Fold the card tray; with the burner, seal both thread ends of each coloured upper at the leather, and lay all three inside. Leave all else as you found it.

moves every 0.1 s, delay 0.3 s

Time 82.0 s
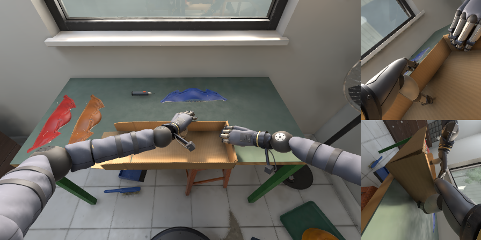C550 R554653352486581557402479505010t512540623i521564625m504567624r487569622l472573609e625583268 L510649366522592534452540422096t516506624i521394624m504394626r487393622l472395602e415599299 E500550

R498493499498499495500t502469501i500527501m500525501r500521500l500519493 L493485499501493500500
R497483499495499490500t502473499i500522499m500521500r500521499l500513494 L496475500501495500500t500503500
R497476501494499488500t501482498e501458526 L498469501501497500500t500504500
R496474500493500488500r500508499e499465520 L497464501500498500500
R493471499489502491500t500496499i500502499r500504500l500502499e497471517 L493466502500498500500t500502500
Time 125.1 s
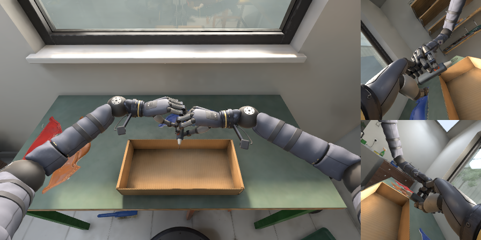C550 R502615336429570501430429500015t517534626i523566624m504562621r490540566l479539559e609593283 L499616348571571499429571500041t515481624i521425624m504425625r487425622l473423610e401600289 E500550

L492490499i501497501
L483481499
L474476499i501498500e479485495
R499500502500500498500 L467477498500498501500i501501500
R498499507503504489500 L461484497500494502500i500504500
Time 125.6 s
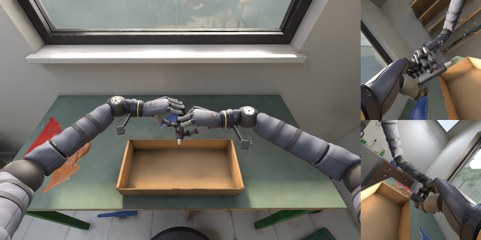C550 R502616335429570501430429500015t517534626i523566624m504562621r490540566l479539559e609593283 L498615348571571499429571500042t515481624i521423626m504425625r487425622l473423610e400599289 E500550

R497499514506509479500e508458522 L457492495499490503500
R497498517508512475500e506442529 L451498493498487504500i499503500
R497498517508512476500e499433532 L447499493498486505500
R497498514507511478500e491432531 L450500493499487505500
R498498511506509480500 L456500494499488504500
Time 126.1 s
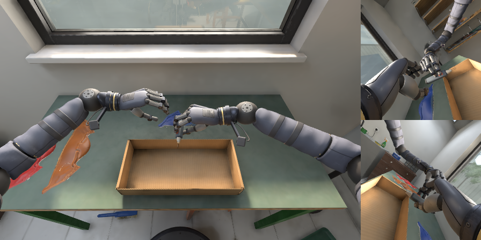C550 R501616339441581508419441503015t517534626i523566624m504562621r490540566l479539559e610585288 L480605347569573505428569494041t515481624i522424626m504425625r487425622l473423610e386592281 E500550

R499499510506509481500 L459501494499488504500
R498500512506511480500 L456500494499488505500e479472469
R497500513507515479500 L455500493499488505500e481468470
R497500515506521483500 L462500495499490504500
R497500516506526488500 L473501496499493503500
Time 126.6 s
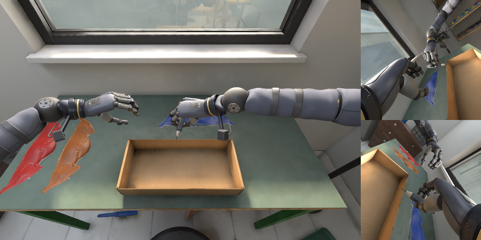C550 R501617347480594526404476514015t517534626i523566624m504562621r490540566l479539559e605555303 L455606345559578519426562475041t515481624i521426626m504425625r487425622l473423610e370581263 E500550

R498501516505528491500 L487500498499496501500
R498501516505529492500
R498501516505529491500 L500500500500500500500
R497501515505528491500
R497502515505528491500e455502512 L500500500
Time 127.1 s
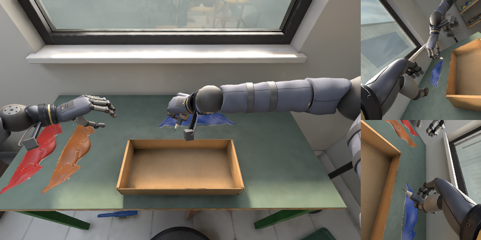C550 R502617355518592535413499549015t517534626i523566624m504562621r490540566l479539559e591555312 L437606343551582526427557462041t515481624i521426626m504425625r487425622l473423610e364569252 E500550

R498503515505528491500e451501510
R499505516505528490500
R499507516504528491500
R499511514504528491500
R498513512504526491500
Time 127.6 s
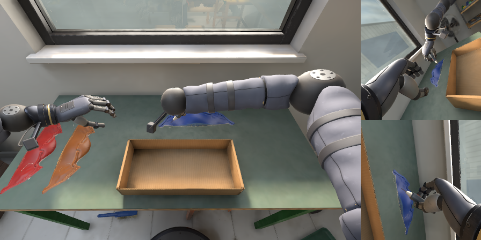C550 R502617363548584525449504586015t517534626i523566624m504562621r490540566l479539559e569556319 L437606343551582526427557462041t515481624i521426626m504425625r487425622l473423610e364569252 E500550

R498517510504521493500e459526492
R500521508503515495500e471531490
R502526505e483531491
R502527505e491526492
R501527505500500500500e493524491
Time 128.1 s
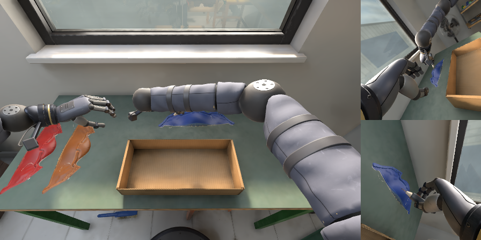C550 R502622370568574504494501600015t517534626i523566624m504562621r490540566l479539559e544565318 L437606343551582526427557462041t515481624i521426626m504425625r487425622l473423610e364569252 E500550

R500527504e492524490
R499526504e492522490
R500523504
R501513502
R500504500
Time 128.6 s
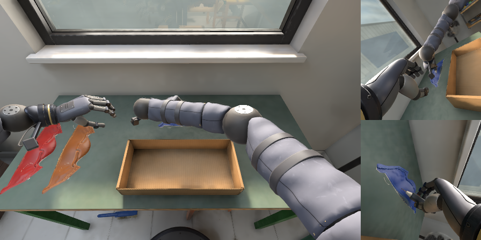C550 R502636373570572499501500600015t517534626i523566624m504562621r490540566l479539559e537579313 L437606343551582526427557462041t515481624i521426626m504425625r487425622l473423610e363569252 E500550

hold
hold
hold
hold
hold
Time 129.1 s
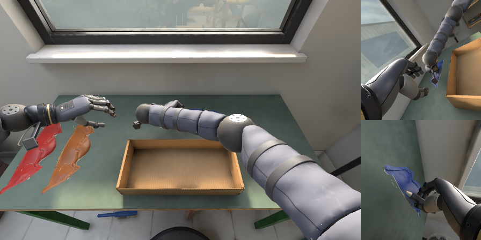C550 R502642374569572500501500600015t517534626i523566624m504562621r490540566l479539559e535583311 L437606343551582526427557462041t515481624i521426626m504425625r487425622l473423610e363569252 E500550

R499503500
R497507499
R498507500
R501504502
R503502502e501505497
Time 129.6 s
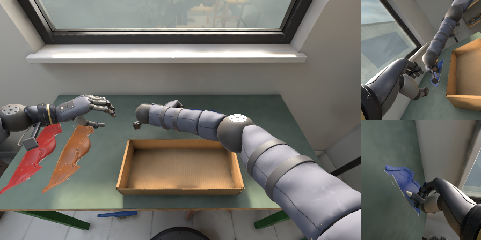C550 R502643374569572500501500600015t517534626i523566624m504562621r490540566l479539559e535583310 L437606343551582526427557462041t515481624i521426626m504425625r487425622l473423610e363569252 E500550

Re502507497
hold
R500500500
hold
R501500500
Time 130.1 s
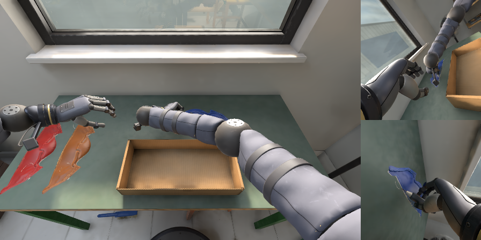C550 R502645374569572499501500600015t517534626i523566624m504562621r490540566l479539559e534586309 L437606343551582526427557462041t515481624i521426626m504425625r487425622l473423610e364569252 E500550

hold
R501500501
R501501501
hold
hold
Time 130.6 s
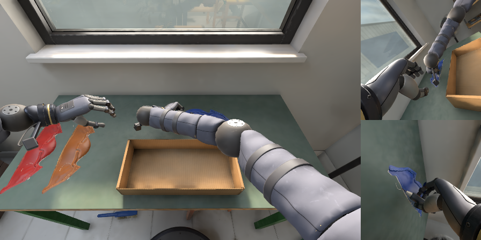C550 R502645374569572500501500600015t517534626i523566624m504562621r490540566l479539559e534586309 L437606343551582526427557462041t515481624i521426626m504425625r487425622l473423610e364569252 E500550

R501500500
hold
R501501500
hold
R501501501
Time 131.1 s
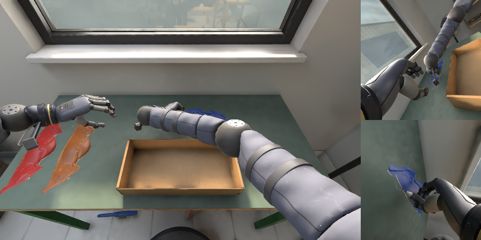C550 R502646374569572500500500600015t517534626i523566624m504562621r490540566l479539559e534586309 L437606343551582526427557462041t515481624i521426626m504425625r487425622l473423610e364569252 E500550

hold
hold
R501500500
hold
hold
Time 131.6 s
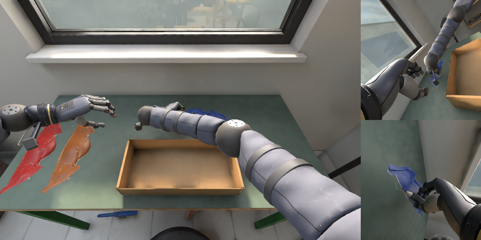C550 R503646375569572500501500600015t517534626i523566624m504562621r490540566l479539559e534586309 L437606343551582526427557462041t515481624i521426626m504425625r487425622l473423610e364569252 E500550

R500501501
hold
hold
R500500500
R499499500
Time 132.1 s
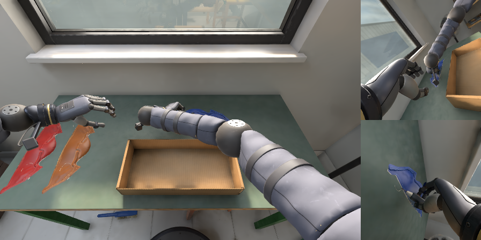C550 R503646375569572500501500600015t517534626i523566624m504563621r490540566l479539559e534586309 L437606343551582526427557462041t515481624i521426626m504425625r487425622l473423610e364569252 E500550

R497496497
R494492494
R497491495
R501491496
hold
hold
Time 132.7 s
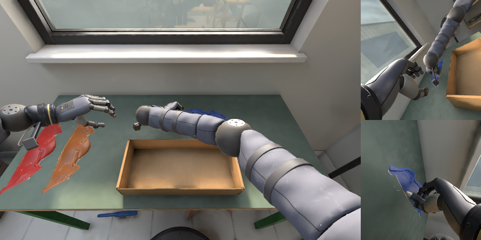C550 R501644373569572500500500600015t517534626i523566624m504562621r490540566l479539559e534586309 L437606343551582526427557462041t515481624i521426626m504425625r487425622l473423610e364569252 E500550

hold
hold
hold
hold
R508490503
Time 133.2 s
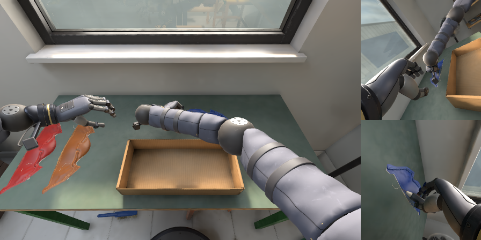C550 R502642373569572500501500600015t517534626i523566624m504562621r490540566l479539559e536585310 L437606343551582526427557462041t515481624i521426626m504425625r487425622l473423610e364569252 E500550

R515481506
R523480509500499500500
R528486510500497500500
R536492514500494500500
R543496517500492500500e547493505
R551498519500490500500e553490503
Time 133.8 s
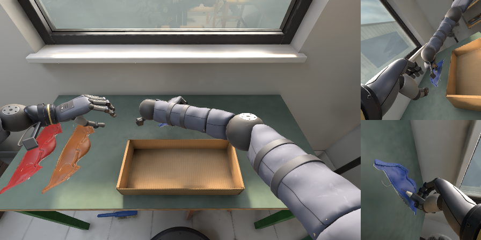C550 R507637375569572500500500600015t517534626i523566624m504562621r490540566l479539559e543583312 L437606343551582526427557462041t515481624i521426626m504425625r487425622l473423610e364569252 E500550

R553499520500490500500
R549500518500491500500
R541501515500492500500
R531506512500495500500
R523512509500498500500
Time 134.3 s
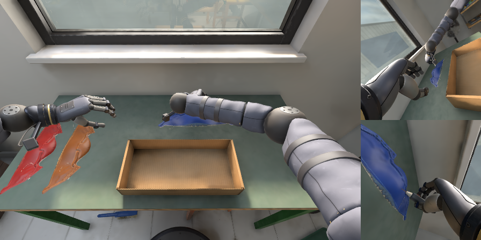C550 R530635384569572511485500599015t517534626i523566624m504562621r490540566l479539559e568579314 L437606343551582526427557462041t515481624i521426626m504425625r487425622l473423610e364569252 E500550

R518516507500499500500
R514516506
R508511503
hold
R500500500
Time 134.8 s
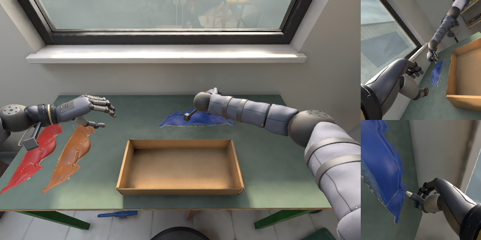C550 R546639390568572516477500597015t517534626i523566624m504562621r490540566l479539559e580580311 L437606343551582526427557462041t515481624i521426626m504425625r487425622l473423610e364569252 E500550

hold
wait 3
R501502501
R502505502
R502506503
R502504503
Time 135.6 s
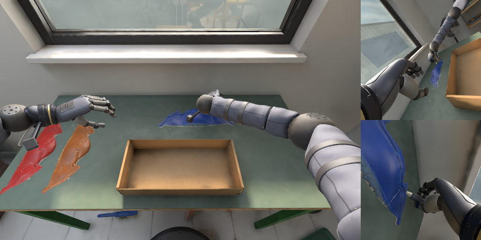C550 R549642391568572516477500597015t517534626i523566624m504562621r490540566l479539559e580581310 L437606343551582526427557462041t515481624i521426626m504425625r487425622l473423610e363569252 E500550

R502502502
hold
hold
R500500500
hold
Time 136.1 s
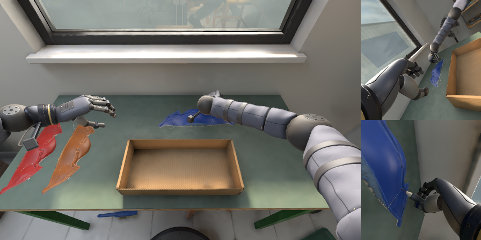C550 R550644393568572516477500597015t517534626i523566624m504562621r490540566l479539559e580582310 L437606343551582526427557462041t515481624i521426626m504425625r487425622l473423610e364569252 E500550

R501501500
hold
R501500501
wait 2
R500500500
hold
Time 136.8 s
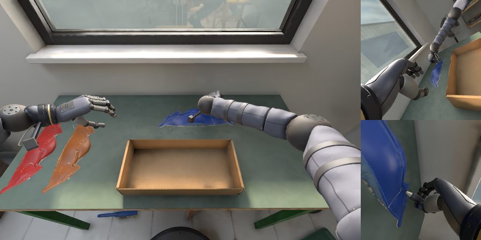C550 R550645393568572516477500597015t517534626i523566624m504562621r490540566l479539559e580582310 L437606343551582526427557462041t515481624i521426626m504425625r487425622l473423610e364569252 E500550

R501501500
hold
hold
R501500501
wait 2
R500500500
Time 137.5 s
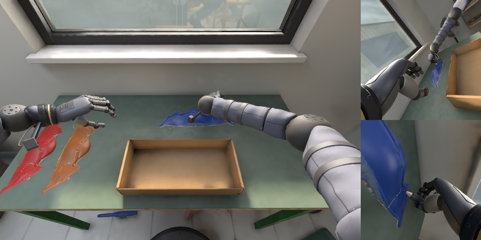C550 R550645393567572516477500597015t517534626i523566624m504562621r490540566l479539559e579582310 L437606343551582526427557462041t515481624i521426626m504425625r487425622l473423610e364569252 E500550

hold
R500501501
hold
R500500500
hold
R501500500
R500499500
R497496497e501495502
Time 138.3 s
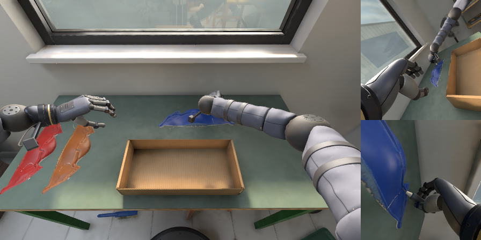C550 R551645394567572516477500597015t517534626i523566624m504562621r490540566l479539559e579582310 L437606343551582526427557462041t515481624i521426626m504425625r487425622l473423610e364569252 E500550

R495492493
R497491493
R500493496
R502496498
hold
hold
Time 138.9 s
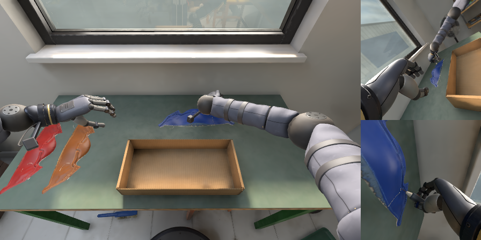C550 R549643392567572517476500597015t517534626i523566624m504562621r490540566l479539559e581580310 L437606343551582526427557462041t515481624i521426626m504425625r487425622l473423610e364569252 E500550

hold
hold
R507492492
R517485482
R528480472500502500500
R535479465500503500500
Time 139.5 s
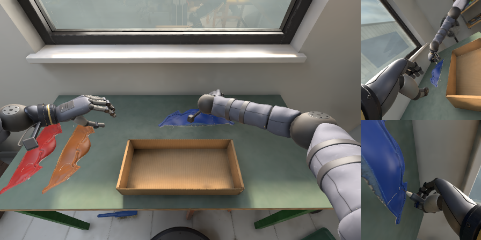C550 R550642391568572516477500597015t517534626i523566624m504562621r490540566l479539559e581580310 L437606343551582526427557462041t515481624i521426626m504425625r487425622l473423610e364569252 E500550

R539480460500506500500e544487478
R541484457500508500500e541487476
R542487457499509500500
R543487457499509500500
R543486456499509500500
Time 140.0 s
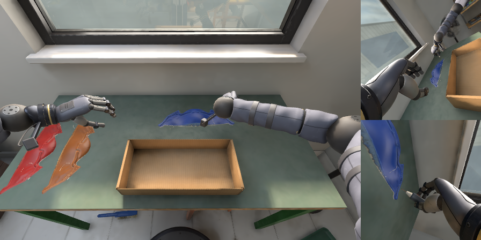C550 R564632376568572514481499598015t517534626i523566624m504562621r490540566l479539559e601575302 L437606343551582526427557462041t515481624i521426626m504425625r487425622l473423610e363569252 E500550

R543487456500509500500
R543487456500509499500
R543487457499509499500
R543486457499509500500
R542487457500509500500
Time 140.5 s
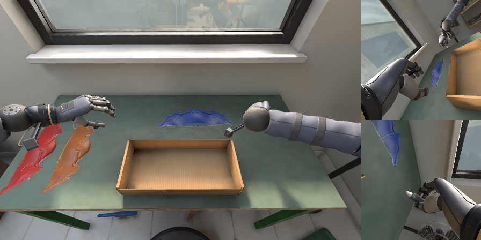C550 R586625352569573503496499600015t517534626i523566624m504562621r490540566l479539559e620570284 L437606343551582526427557462041t515481624i521426626m504425625r487425622l473423610e363569252 E500550

R540488458500508500500
R537489462499508500500
R530490470499506500500
R521493478500504499500
R511496488500503499500
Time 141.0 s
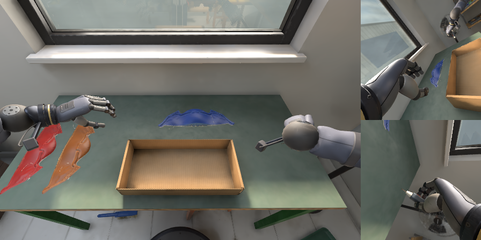C550 R608619329569572493511500599015t517534626i523566624m504562621r490540566l479539559e634561260 L437606343551582526427557462041t515481624i521426626m504425625r487425622l473423610e363569252 E500550

hold
R500500501
hold
hold
hold
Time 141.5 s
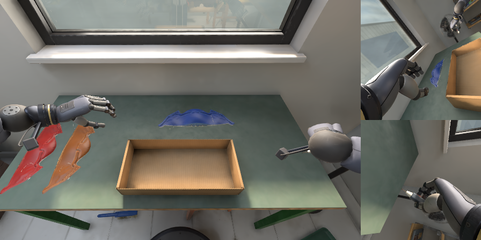C550 R618615318568572488518500598015t517534626i523566624m504562621r490540566l479539559e637556248 L437606343551582526427557462041t515481624i521426626m504425625r487425622l473423610e363569252 E500550

B500500502
B500500506
R500500500 B500500513
B500500521
R499499500 L499500500 B500500529
B500500536
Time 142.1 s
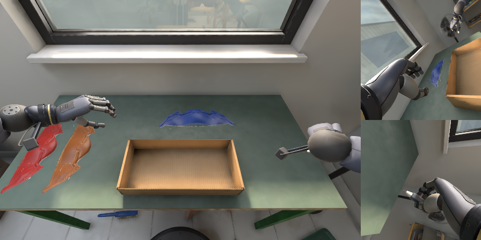C550 R618616319568572487518500598015t517534626i523566624m504562621r490540566l479539559e637556248 L437606343551582526427557462041t515481624i521426626m504425625r487425622l473423610e363569252 E500550

L499500500 B500500542
R499500501 L499500499 B500500548
B500500554
B500500559
R500499500500499500500 B500500564
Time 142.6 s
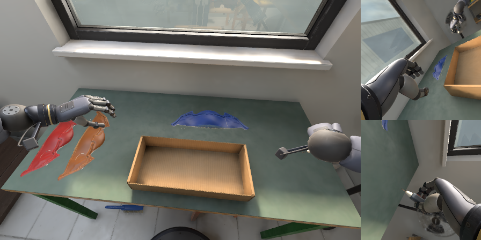C550 R618616319568572487518500598015t517534626i523566624m504562621r490540566l479539559e637556248 L437606343551582526427557462041t515481624i521426626m504425625r487425622l473423610e363569252 E500550

L499500500 B500500569
R499500500 B500500574
B500500577
B500500580
B500500582
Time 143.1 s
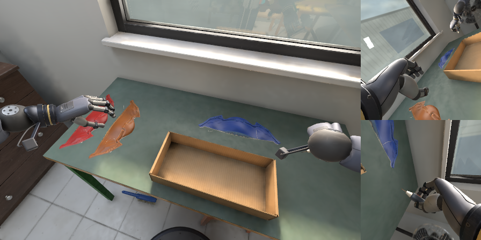C550 R618616319568572488517500598015t517534626i523566624m504562621r490540566l479539559e637556248 L437606342551582526427557462041t515481624i521426626m504425625r487425622l473423610e363569252 E500550

L500500499 B500500584
B500500585
B500500586
B500500587
B500500586
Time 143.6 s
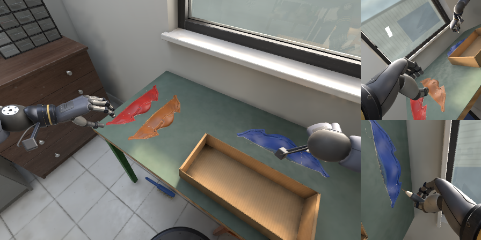C550 R617616319568572488517500598015t517534626i523566624m504562621r490540566l479539559e637556248 L437606342551582526427557462041t515481624i521426626m504425625r487425622l473423610e363569252 E500550

B500500585
B500500583
B500500580
B500500577
B500500573
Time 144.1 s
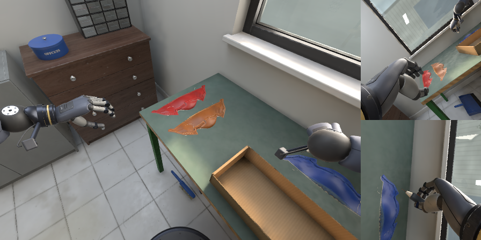C550 R617616319568572488518500598015t517534626i523566624m504562621r490540566l479539559e637556248 L437606342551582526427557462041t515481624i521426626m504425625r487425622l473423610e363569251 E500550

B500500569
B500500564
B500500560
B500500554
R501499499 B500500548
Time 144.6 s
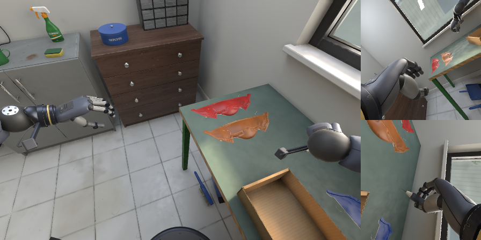C550 R617616319568572488518500598015t517534626i523566624m504562621r490540566l479539559e637556248 L437606342551582526427557462041t515481624i521426626m504425625r487425622l473423610e363569251 E500550

L501499500 B500500542
B500500535
L501500500 B500500528
B500500521
R501500499 B500500514
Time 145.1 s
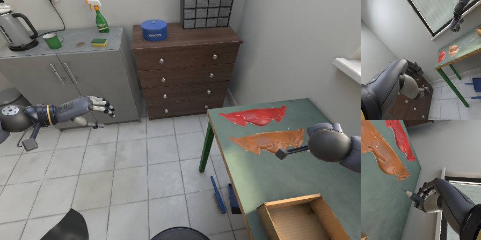C550 R618615319568572488517500598015t517534626i523566624m504562621r490540566l479539559e637556248 L437606342551582526427557462041t515481624i521426626m504425625r487425622l473423610e363569252 E500550

R501500499500501500500 L501500501 B500500507
B506500502
B520500500
B535500499
B542500499
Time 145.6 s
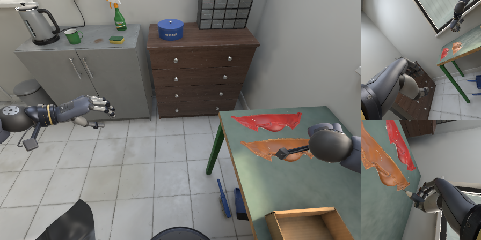C550 R618615319568572488518500598015t517534626i523566624m504562621r490540566l479539559e637556248 L437606343551582526427557462041t515481624i521426626m504425625r487425622l473423610e364569252 E500550

B537500499
B523500500
hold
hold
hold
